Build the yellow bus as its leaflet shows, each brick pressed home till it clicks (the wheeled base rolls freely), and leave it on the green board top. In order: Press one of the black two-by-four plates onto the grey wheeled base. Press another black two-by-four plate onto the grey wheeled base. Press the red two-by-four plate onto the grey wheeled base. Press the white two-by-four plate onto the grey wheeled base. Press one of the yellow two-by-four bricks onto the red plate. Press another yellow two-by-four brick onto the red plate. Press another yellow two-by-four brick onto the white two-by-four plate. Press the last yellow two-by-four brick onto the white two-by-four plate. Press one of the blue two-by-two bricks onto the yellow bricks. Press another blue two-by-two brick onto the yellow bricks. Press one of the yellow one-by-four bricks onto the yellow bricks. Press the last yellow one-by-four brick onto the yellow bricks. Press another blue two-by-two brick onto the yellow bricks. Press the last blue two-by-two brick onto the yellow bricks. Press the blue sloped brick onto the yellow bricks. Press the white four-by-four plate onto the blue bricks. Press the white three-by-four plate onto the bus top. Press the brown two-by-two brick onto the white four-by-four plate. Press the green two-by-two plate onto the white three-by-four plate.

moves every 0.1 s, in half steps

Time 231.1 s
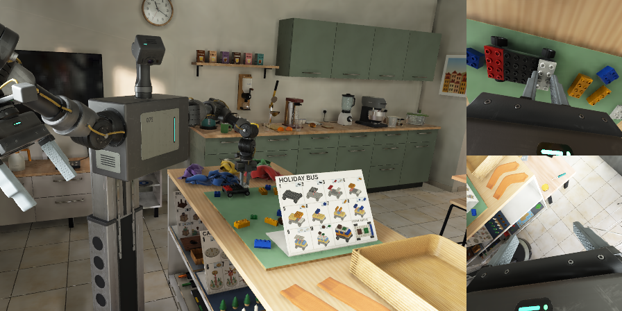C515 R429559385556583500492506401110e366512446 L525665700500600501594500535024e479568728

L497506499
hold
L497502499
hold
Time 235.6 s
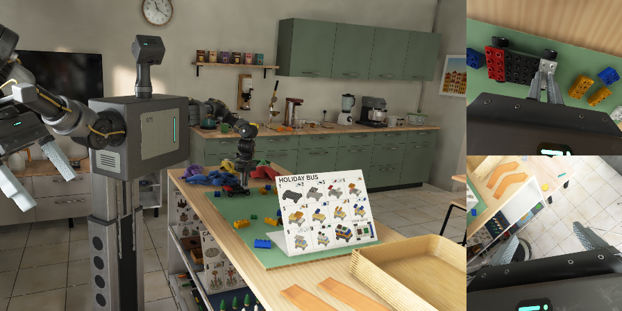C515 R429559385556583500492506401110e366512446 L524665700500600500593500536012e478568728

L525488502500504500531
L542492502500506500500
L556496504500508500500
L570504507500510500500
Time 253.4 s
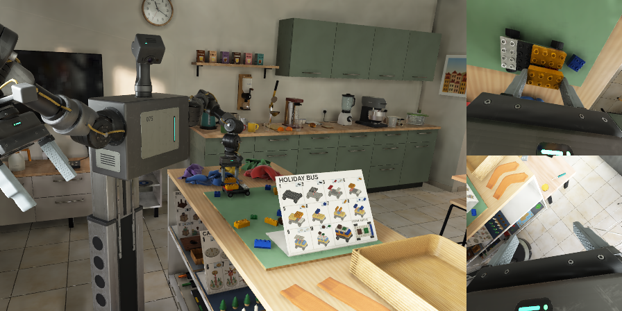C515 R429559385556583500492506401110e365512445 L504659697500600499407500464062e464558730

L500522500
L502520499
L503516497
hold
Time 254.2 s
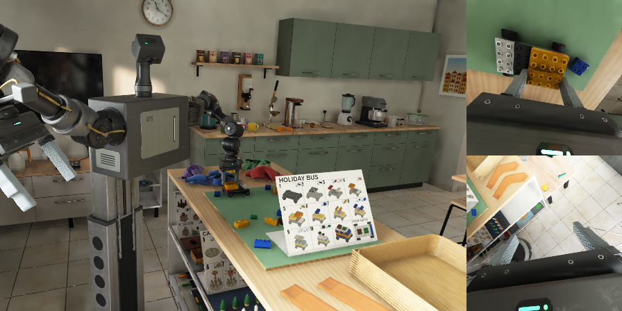C515 R429559385556583500492506401110e365512445 L505664697500600499407500464062e466559730

L500512500e503512501
L500516500
L500520500
L501524502498500501500
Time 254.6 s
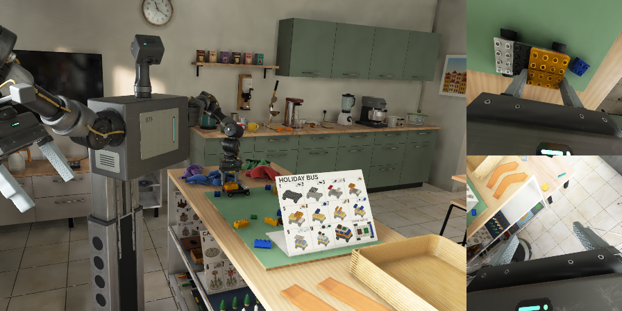C515 R429559385556583500492506401110e366512446 L504665697501600500407500464062e467560730

L503524501
L503520503
L503510501
L501502502
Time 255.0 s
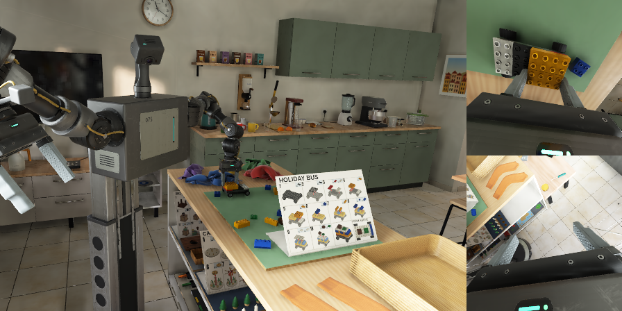C515 R429560385556583500492506401110e365512446 L504665697500600500407500464062e467560730

hold
L500500500
L497500499500502500500
hold
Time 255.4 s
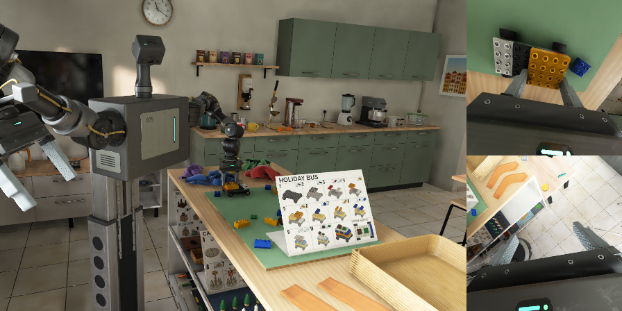C515 R429559385556583500492506401110e366512446 L505665697500600499407500464062e467560730

hold
hold
hold
hold
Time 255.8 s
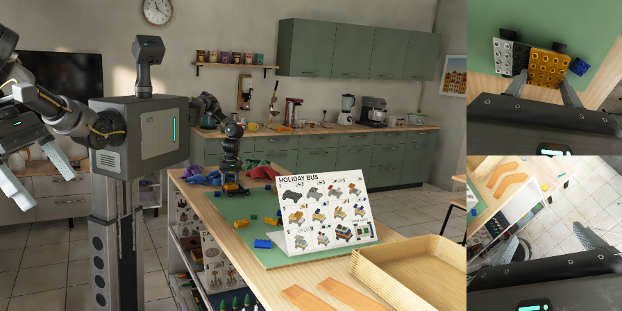C515 R429559385556583500492506401110e366512446 L505665697500600499406500465062e467560730

hold
hold
hold
hold
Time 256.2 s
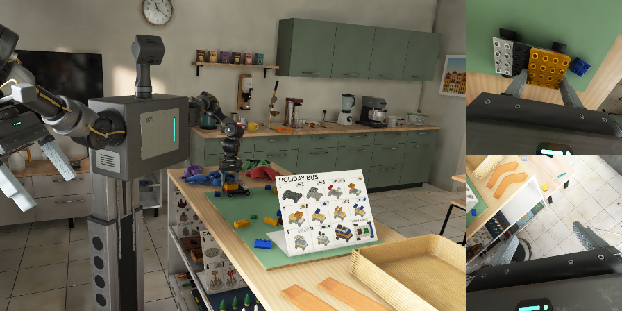C515 R429559385556583500492506401110e366512446 L504665697500600499406500465062e467560730

hold
hold
L500500500500498500510
L500500500500498500509
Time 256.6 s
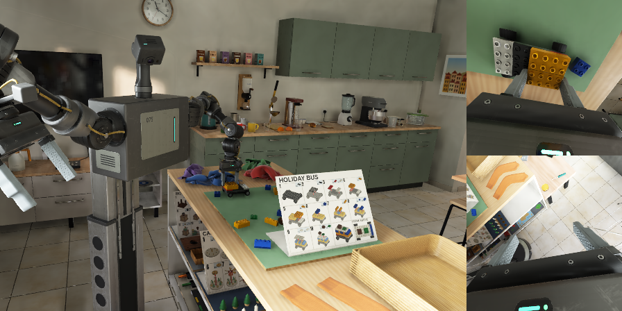C515 R429559385556583500492506401110e366512446 L504665697500600499407500464065e467560730

L500500500500500500500
hold
hold
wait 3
L500482500
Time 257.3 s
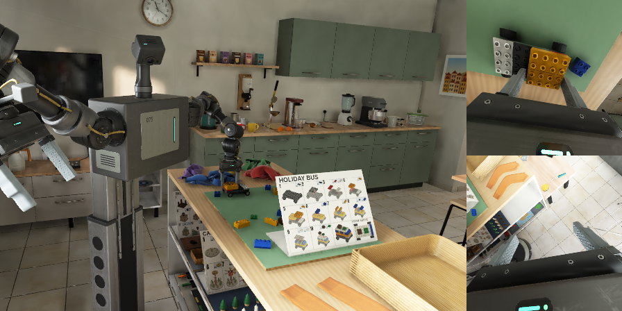C515 R429559385556583500492506401110e366512446 L504665697500600499407500464071e467560730

L502464499
L511458495500494500500
L522464491502490499472
L537474484501484497500e526506495
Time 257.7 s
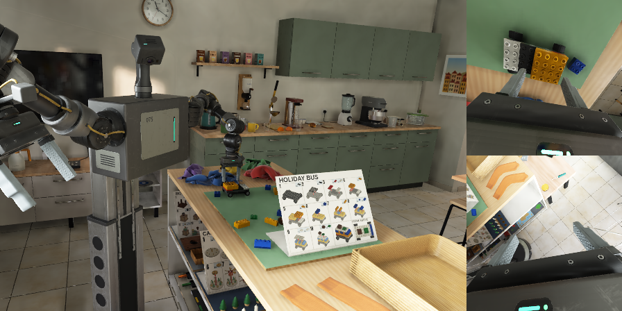C515 R429559385556583500492506401110e366512446 L506658696501600500408500461071e466557730

L550482479503478497500
L565492474503470497500
L576496470502466495500
L581500465502464495500
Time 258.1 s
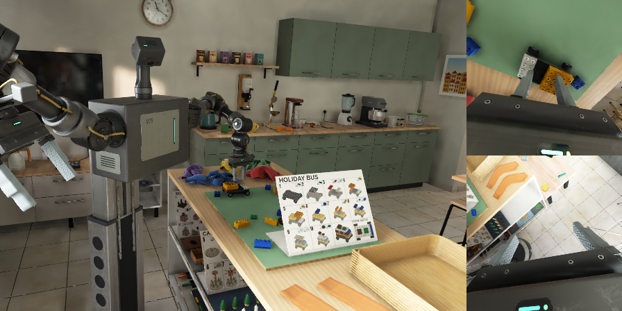C515 R429559385556583500492506401110e366512446 L519655691503600501417503444043e478560728

L581500465504464494500
L579500466503462492500
L581500465503462492500
L579500466501464493500
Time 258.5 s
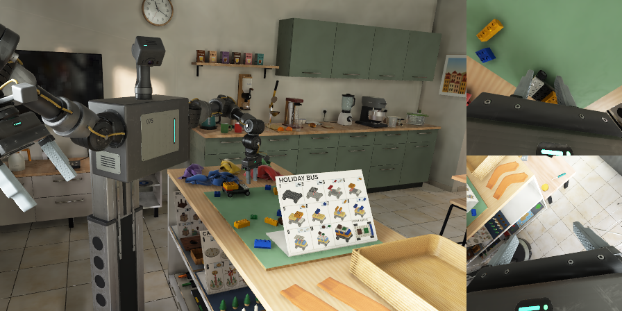C515 R429559385556583500492506401110e366512446 L535655684507600505435508424043e494562722

L581500465501464491500
L581500465501464491500e568506460
L579498466501464491500e567506458
L581498465501464491500e566506456
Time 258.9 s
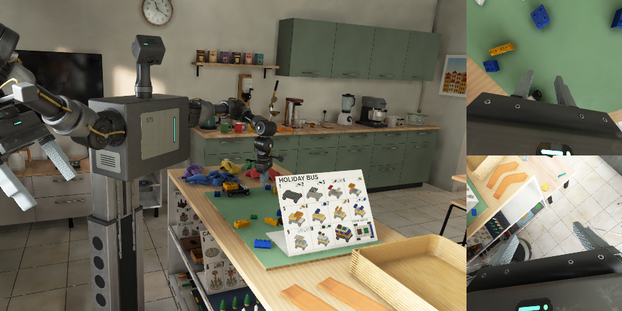C515 R429559385556583500492506401110e366512446 L550655678510599507454511412043e508564714

L582500467501462491500e563508454
L581498465500464489500e559504451
L579500466500464489500
L579500466498464490500
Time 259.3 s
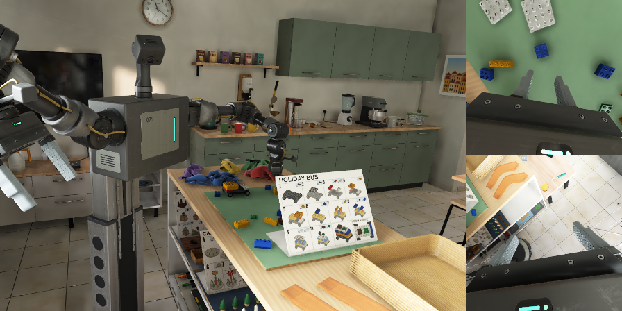C515 R429559385556583500492506401110e366512446 L566655671514598510479513403043e520566704

L579498466498464490500
L581498465498464490500
L579500466498464490500
L579500466497464488500
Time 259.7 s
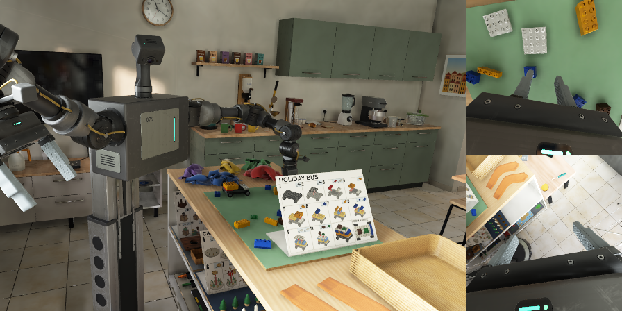C515 R429559385556583500492506401110e366512446 L585655663518598513509511401043e531567692

L579500466497466488500
L579506466497466488500
L577516467497464488500
L575528468497464488500
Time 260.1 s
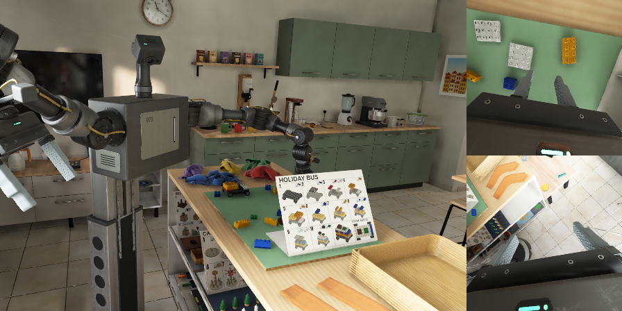C515 R429559385556583500492506401110e366512446 L601656656521596516535507406043e539570678

L573534471497466488500
L563538475497470488500
L552538480497474488500
L537534484499482492500
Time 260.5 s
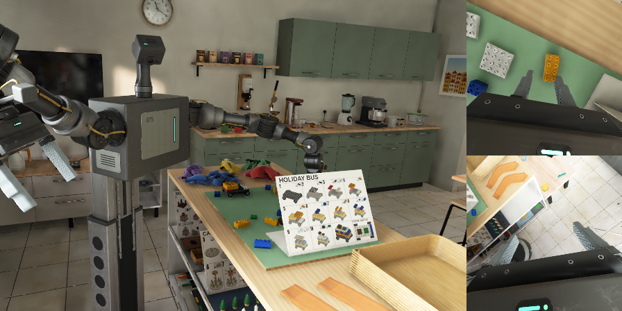C515 R429559385556583500492506401110e366512446 L614664651525595518555502416043e545577661

L526522489499488494500
L514512496498494496500
L506504499
hold
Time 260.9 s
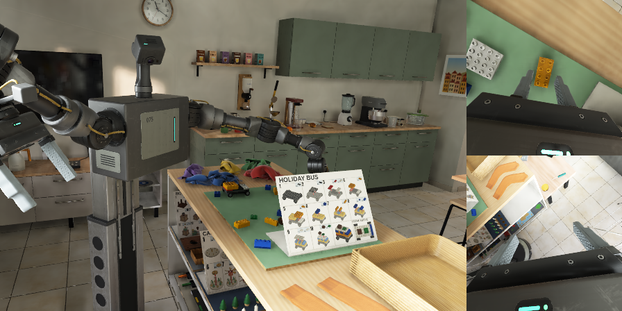C515 R429559385556583500492506401110e366512446 L618667649526595519560500420043e546579655

hold
L502512506
L505522507
L507530506
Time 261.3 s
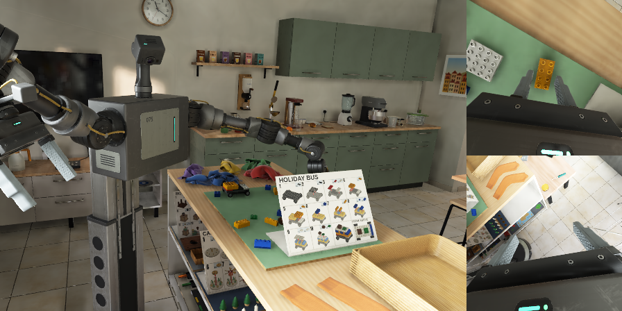C515 R429559385556583500492506401110e366512446 L618669650526595519559500420043e546581654

L509528505
L506522504
L503512503
L501506502
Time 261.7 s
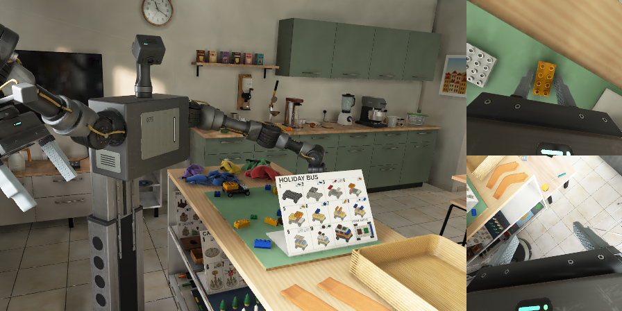C515 R429559385556583500492506401110e366512446 L619674651526595519559500420043e546584649

L501502502
hold
hold
L500500500500500500460
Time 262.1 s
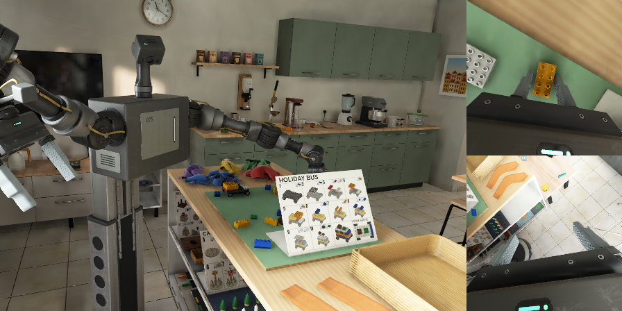C515 R429559385556583500492506401110e366512446 L619674651526595519559500419043e546585649

L500500500500500500460
L500500500500500500461
hold
hold
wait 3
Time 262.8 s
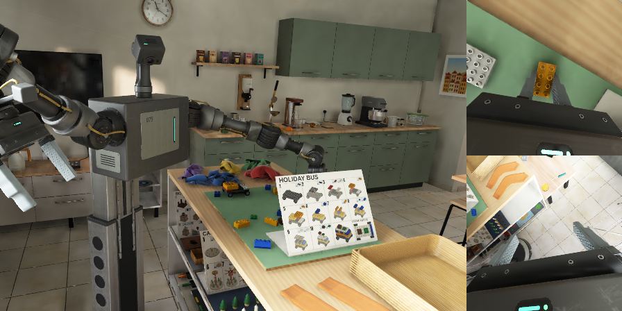C515 R429559385556583500492506401110e366512446 L619674651526595519559500419031e546585649

L489468505
L477436512500502500500
L459424522500504500500e485438608
L441438530500506500500
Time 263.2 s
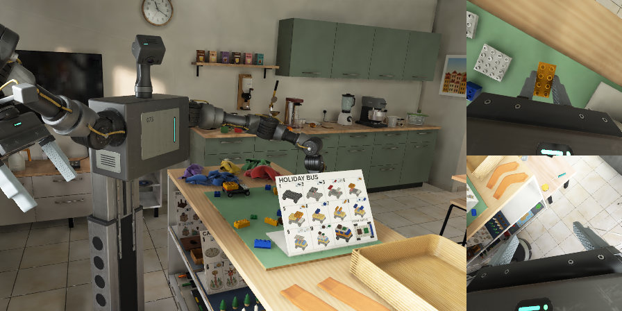C515 R430559385556583500492506401110e366512446 L616665653527594519558500419031e545577662

L422454537501506502500
L410468543499508503500
L399484548499508503500
L391496551499508503500
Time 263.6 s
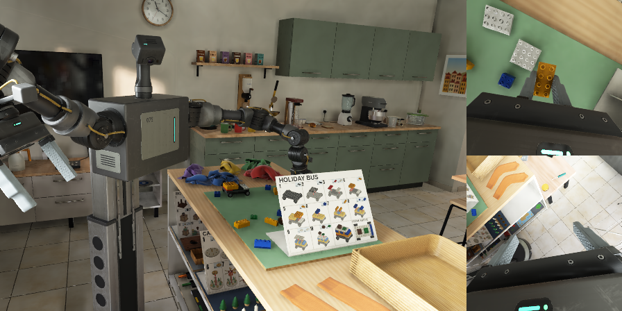C515 R429559385556583500492506401110e366512446 L596657662528594517553500415031e535571685

L389500552498508501500
L389500552498508501500
L389500552501508502500
L389502552501510502500
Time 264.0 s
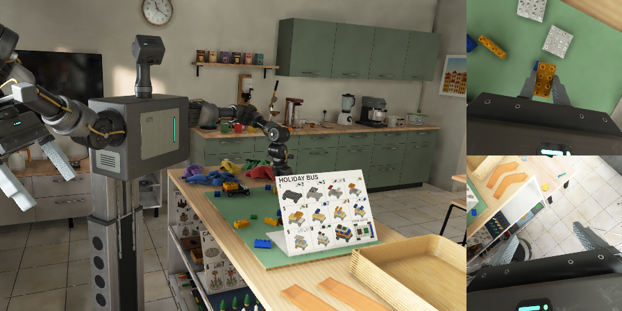C515 R429559385556583500492506401110e366512446 L573657672529594516548500412031e521569704

L389502552501510502500
L389500552498508501500
L391500551498508501500
L391500551498508501500
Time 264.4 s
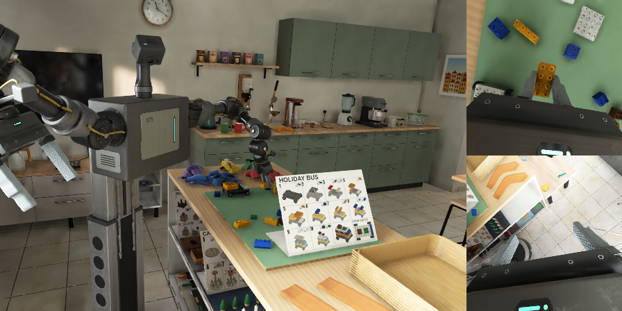C515 R429559385556583500492506401110e366512446 L551657683530594514543500410031e503564717

L393500550500508500500e400470551
L395500549500508500500e396472547
L407500542500508500500e402472535
L422500536500506500500e411474525
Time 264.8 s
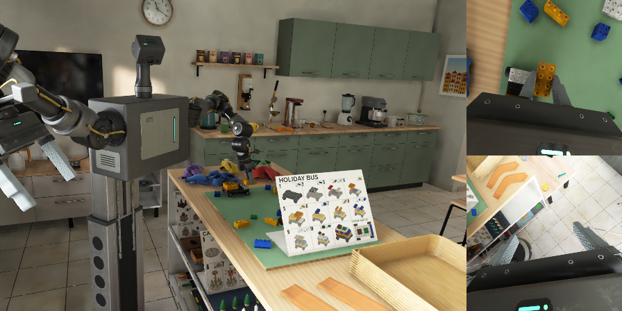C515 R429559385556583500492506401110e366512446 L533657691531594513538500408031e483557726

L442500527498506501500
L460500519
L479500511501502502500
hold
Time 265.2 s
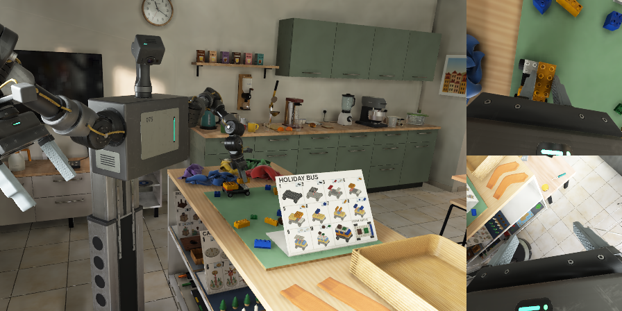C515 R429559385556583500492506401110e366512446 L524657695530595511535500406031e472555729

hold
hold
L500500500
L498504501
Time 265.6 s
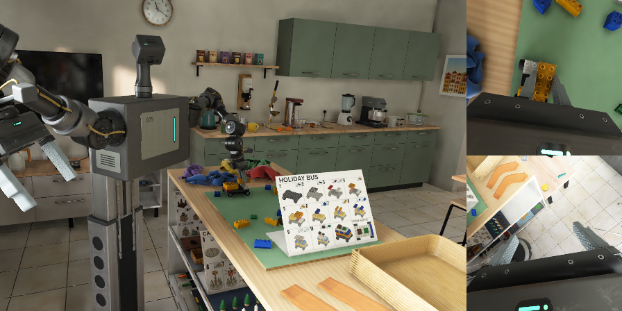C515 R429559385556583500492506401110e366512446 L524657695530595512536500407031e473555729

L498508501
L500516500
L502522499
L501524497
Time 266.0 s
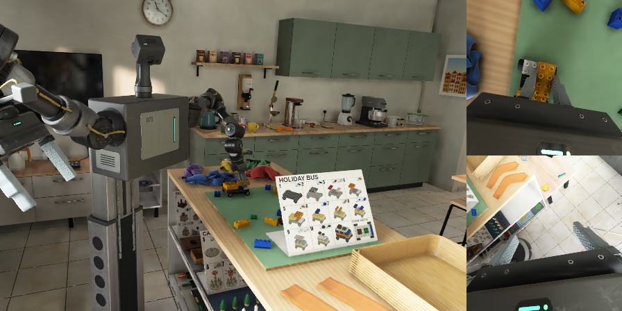C515 R429559385556583500492506401110e366512446 L524661695530595512536500407031e474556729

L497518499
L496512500
L498508501
L500506500
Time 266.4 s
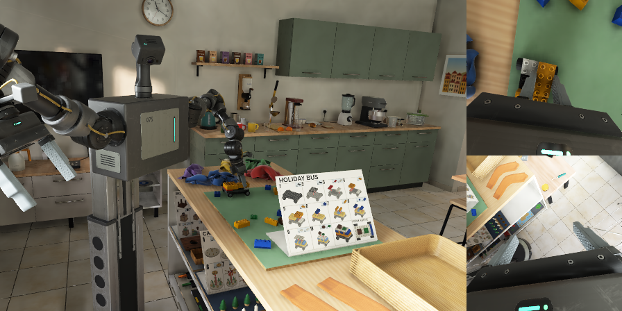C515 R429559385556583500492506401110e366512446 L523664695530595512536500407031e476556728

L500506500
L500508500
L500512500
L501520502498500501500
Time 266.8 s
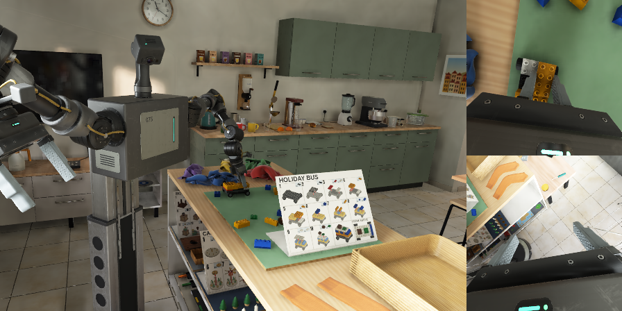C515 R429559385556583500492506401110e366512446 L523664695531594512536500407031e476557728

L503526501
L503526501
hold
L503518501
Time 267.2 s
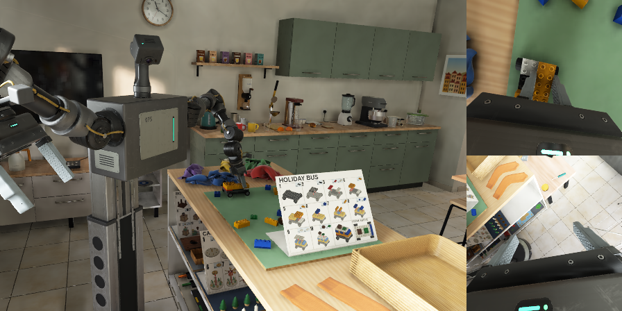C515 R428560385556583500492506401110e365512446 L523665695531594511536500407031e476557728

L503508501
L503504501
L503502501
hold
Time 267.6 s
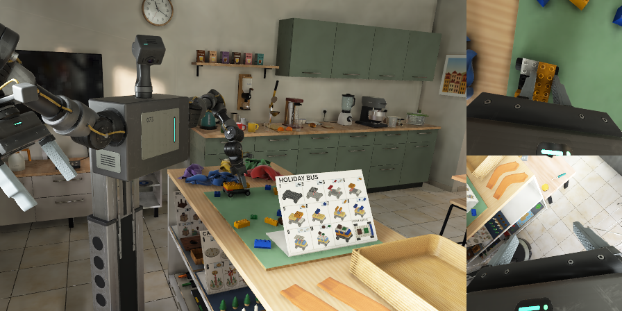C515 R429559385556583500492506401110e366512446 L524665695531594511536500407031e476557728

hold
hold
L500502500500500500500
hold
